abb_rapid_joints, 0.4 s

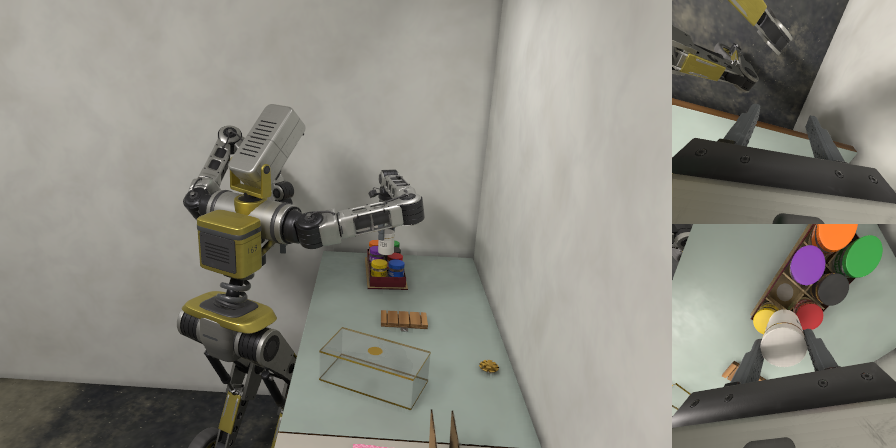R joints 110 55 -103 98 101 -92 -39, 454 -282 186, 0 -1 -100, 99 -17 0, 55. L joints 127 16 -117 129 111 -58 39, 270 40 133, 0 0 -100, 86 51 0, 65. Torso joints 319. Base. Camera -1293 -1074 938, 81 47 -35, 50 -86 2
T_ROB_R: MoveAbsJ [109.9,55.2,-103.0,97.8,101.2,-92.5,-38.9], vmax, fine, tool0;
T_ROB_R: g_MoveTo 54.7;
T_ROB_L: MoveAbsJ [126.8,16.1,-117.1,129.5,111.3,-57.6,38.9], vmax, fine, tool0;
T_ROB_L: g_MoveTo 65.4;
Set_torso [318.6];
Set_base [0.0,0.0,0.0];

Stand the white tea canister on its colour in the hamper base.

T_ROB_R: MoveAbsJ [107.6,48.1,-103.5,94.2,101.2,-89.1,-30.0], vmax, fine, tool0;
T_ROB_R: g_MoveTo 44.8;
T_ROB_L: MoveAbsJ [126.8,16.2,-117.1,129.5,111.3,-57.7,38.9], vmax, fine, tool0;
